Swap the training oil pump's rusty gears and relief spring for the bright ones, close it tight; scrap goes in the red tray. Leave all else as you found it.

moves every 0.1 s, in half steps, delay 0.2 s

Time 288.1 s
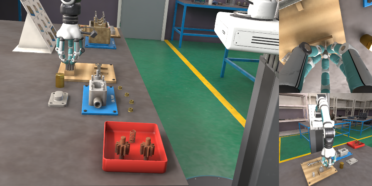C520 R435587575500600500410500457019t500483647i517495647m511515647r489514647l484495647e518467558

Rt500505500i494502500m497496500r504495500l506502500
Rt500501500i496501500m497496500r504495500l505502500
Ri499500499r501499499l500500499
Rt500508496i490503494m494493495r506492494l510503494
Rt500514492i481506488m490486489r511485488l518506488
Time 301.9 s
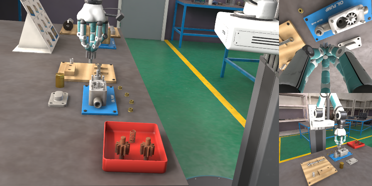C520 R462562534499600500407500464006t500489646i511497646m506509645r494509646l489497646e540433538

R526546457
R510550487
R501546502
R502536504500498500500
R502518504
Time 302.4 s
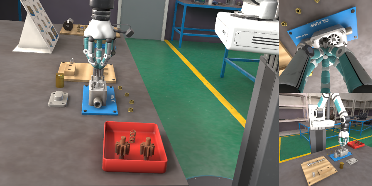C520 R471573517500600500410500457006t500488646i511497646m506509645r494509646l490496646e539434530

hold
hold
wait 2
Ri478505485m489484488
hold
hold
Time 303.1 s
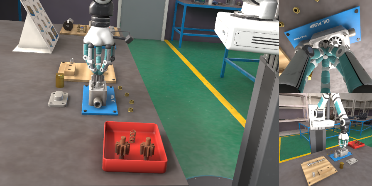C520 R471577517500600500410500456006t500488646i511497646m506509645r494509646l490496646e536437529

hold
R503516503
R503534503
R501538502
R501530502
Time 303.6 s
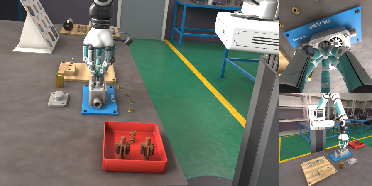C520 R471580518500600500410500456006t500488646i511497646m506508646r494509646l490496646e535438529

R503516501
hold
hold
R503498501t500512493i483504489m492488491r509486490l517504489
Rt500504498i494501497m497496497r503495497l506502497
